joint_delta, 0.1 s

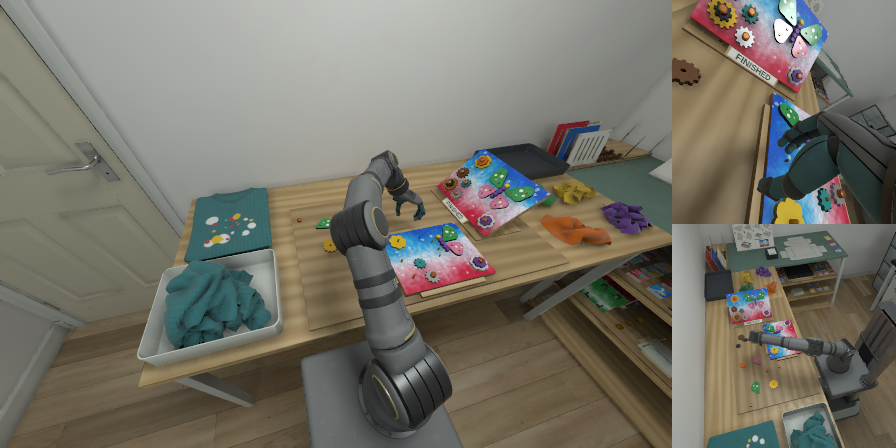R joints -15 50 -53 71 1 74 91, 496 -237 90, 0 0 -100, -46 -89 0, 44, tips 13 11 104, 18 67 106, 3 68 106. Torso joints 449. Base. Camera 18 139 622, 67 -17 -72, -25 -97 0

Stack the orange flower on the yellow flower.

R476499542482477416403501t500500500i500500500m500500500 B500500500
